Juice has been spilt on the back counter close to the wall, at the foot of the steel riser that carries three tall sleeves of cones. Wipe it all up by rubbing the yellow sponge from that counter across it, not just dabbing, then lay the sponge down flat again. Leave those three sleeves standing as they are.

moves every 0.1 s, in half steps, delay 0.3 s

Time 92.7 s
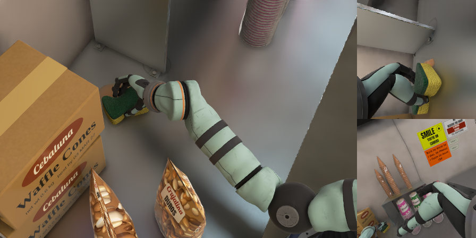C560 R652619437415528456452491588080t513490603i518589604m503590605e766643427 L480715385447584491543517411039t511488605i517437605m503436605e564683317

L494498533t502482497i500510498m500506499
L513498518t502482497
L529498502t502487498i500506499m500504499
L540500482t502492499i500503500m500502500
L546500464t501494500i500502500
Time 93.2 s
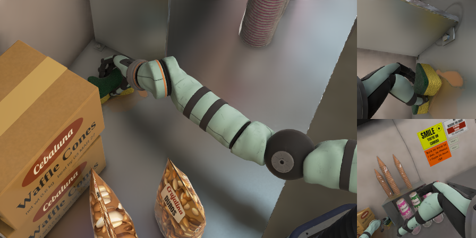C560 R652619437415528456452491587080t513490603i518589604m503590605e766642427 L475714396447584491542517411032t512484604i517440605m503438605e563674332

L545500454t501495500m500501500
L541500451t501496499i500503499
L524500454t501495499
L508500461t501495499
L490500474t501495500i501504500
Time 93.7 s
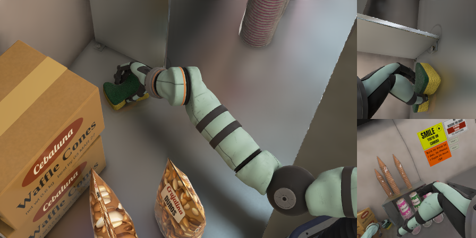C560 R652619437415528456452491587080t513490603i518589604m503590605e766642427 L486714388446584491542518411036t512485605i517437606m503436606e566686316

L475502489t501492499i500506499m500504499
L464500509t501489499i500507499
L459500526t501487498i500508499m500505499
L459500537t501486498i500508499
L464500541t501488498i500506499
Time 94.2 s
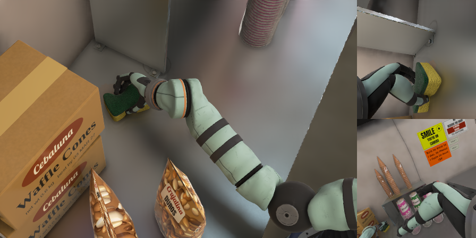C560 R652619437415528456452491587080t513490603i518589604m503590605e766642427 L481714385447584491542517411038t512487605i517437605m503436605e564684315

L478500538t501491499i500504500m500503500
L497498532t501493500i500503500m500502500
L514498517t501494500i500502500
L526500501t502494500
L537500481t502494499m500502499
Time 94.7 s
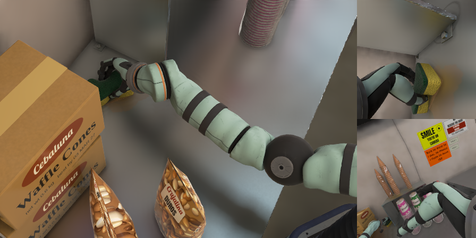C560 R652619437415528456452491587080t513490603i518589604m503590605e766642427 L474715395447584491542517411036t511486605i517438605m503437606e562673332

L548500463i500503499
L552500450t501494499
L553500444e523552427
L552500445t501489499i500507500m500504500e525544435
L547500450t502485498i500510499m500506499
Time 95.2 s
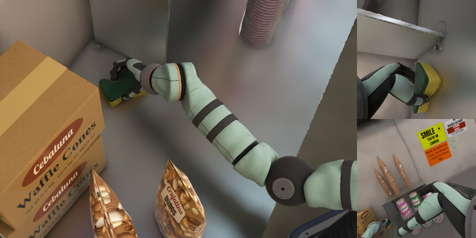C560 R652619437415528456452491587080t513490603i518589604m503590605e766642427 L484714390446584491542518411039t512487605i517436605m503436605e565684319

L535500461t502482497i500512498m500507499
L524500473t502487498i500510499m500506499
L512500484t501492499i501506499m500504499
Lt501495499i501505499m500503499
L503500494t501496499i501504499
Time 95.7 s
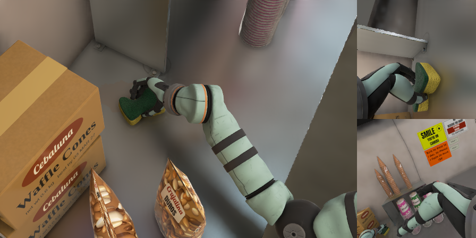C560 R652619437415528456452491587080t513490603i518589604m503590605e766643427 L494714380446584491542518411031t512482604i517438605m503438605e570692305

Lt501496500m500502500
Lt501496500i500504500
L508494491i500504500
L522482483t501495500i500504500
L541472474t500495499
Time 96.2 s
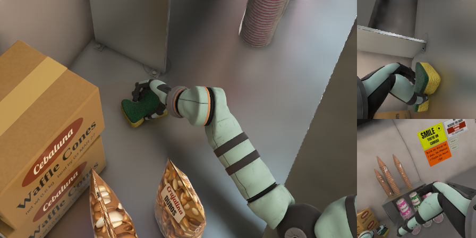C560 R652619437415528456452491587080t513490603i518589604m503590605e766643427 L495714379446584491542518411036t512485605i518437605m503436606e570692304

L561470465
L571478459i500504499
L568496461
L551512468t501492499
L528518481t501490499i500506499m500503499
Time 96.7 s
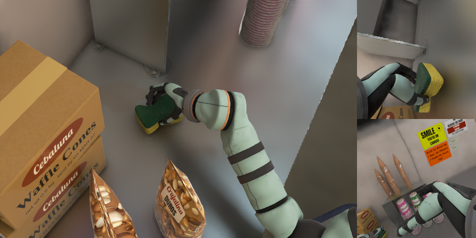C560 R652619437415528456452491587080t513490603i518589604m503590605e766642427 L507709373446584491542518411039t512488605i518436606m503437606e575696295

L512518493t501487499i500508499m500504499
hold
Lt501489498
Lt501492499i500505500
Lt500494499i500504499m500502499
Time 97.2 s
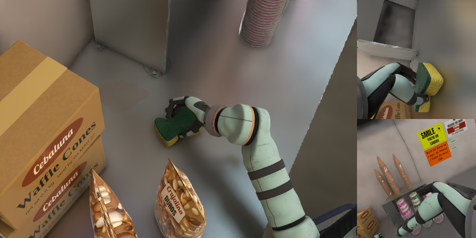C560 R652619437415528456452491587080t513490603i518589604m503590605e766643427 L514713369447584491542517411035t512485605i518438605m503437605e580700290

L501498497t500495500i500503500m500501500
Lt500503501i500496501m500494501
Lt500513501i500485501m500485501
Lt501516499i500482499m500483499
Lt501514498i500485498m500486498
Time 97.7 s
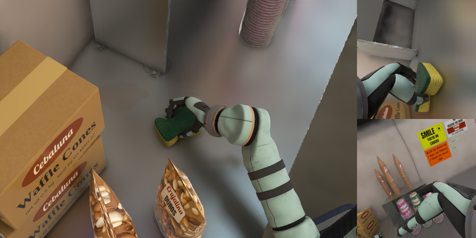C560 R652619437415528456452491587080t513490603i518589604m503590605e766643427 L514713368447584491543517411041t512488605i518435606m503435606e580700290

Li500492499m500492499
L502490499t500506499i500495499m500494500
L503474498
L507456496
L510438494
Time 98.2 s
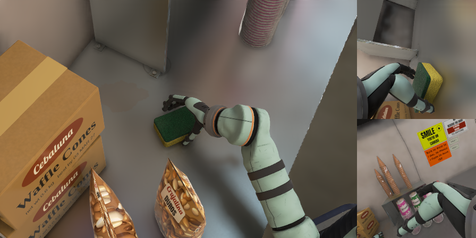C560 R652619437415528456452491587080t513490603i518589604m503590605e766643427 L514713368447584491543517411079t513506604i518415605m503415605e580700290

L517424490
L526416485
L529418483
L528434484
L523454487
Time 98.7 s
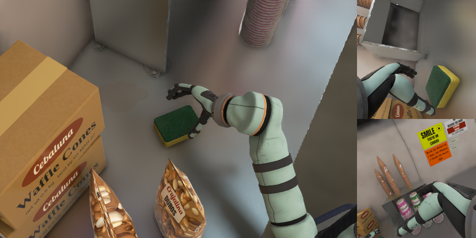C560 R652619437415528456452491587080t513490603i518589604m503590605e766643427 L518696366447584491542517411080t513508604i518413605m503413605e576696290

L512476493
hold
hold
hold
hold
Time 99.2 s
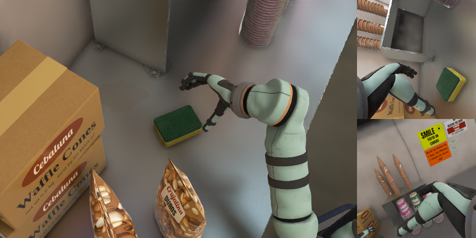C560 R652619437415528456452491587080t513490603i518589604m503590605e766643427 L522686364447584491543517411080t513508604i518413605m503413605e574694290

hold
hold
hold
hold
hold
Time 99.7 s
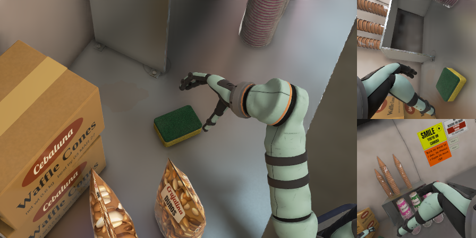C560 R652619437415528456452491587080t513490603i518589604m503590605e766643427 L522686364447584491543517411080t513508604i518413605m503413605e574694290

hold
hold
hold
hold
hold
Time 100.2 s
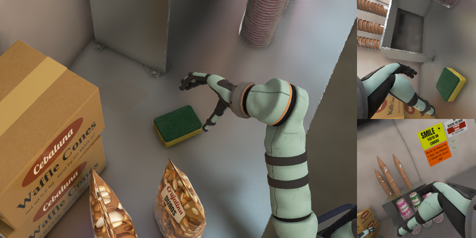C560 R652619437415528456452491587080t513490603i518589604m503590605e766643427 L522686364447584491543517411080t513508604i518413605m503413605e574694291

hold
hold
hold
hold
hold
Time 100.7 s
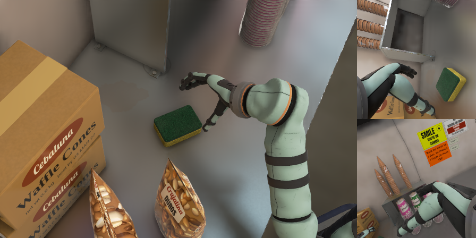C560 R652619437415528456452491587080t513490603i518589604m503590605e766643427 L522686364447584491543517411080t513508604i518413605m503413605e574694291

done
